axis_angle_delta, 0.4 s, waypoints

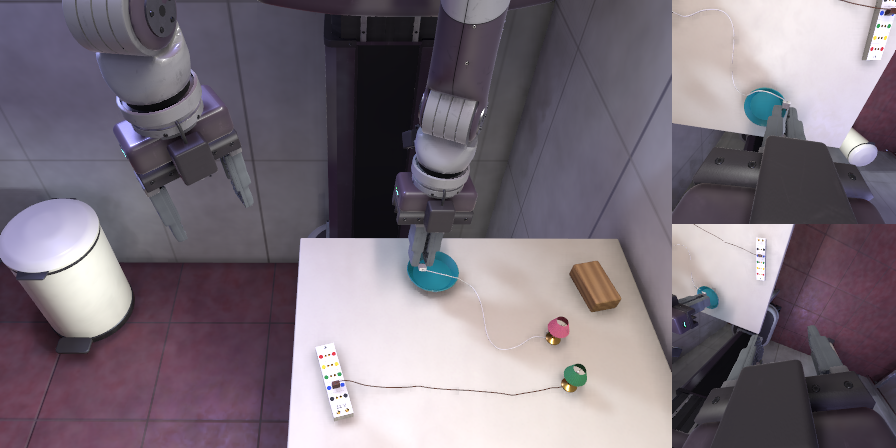R 477 -227 262, -1 12 -99, 53 -84 -10, 66. L 388 21 72, 15 -7 -99, 7 -99 8, 9. Camera 879 -89 703, -65 -1 -76, -1 100 -1

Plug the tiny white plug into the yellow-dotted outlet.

right position: 0.3 3.9 -2.0; rotation: 0.22 -0.07 0.97 16.7; gripper: 5.5
left position: 1.8 -1.9 1.5; rotation: 0.01 -0.96 0.27 12.2; gripper: 0.0
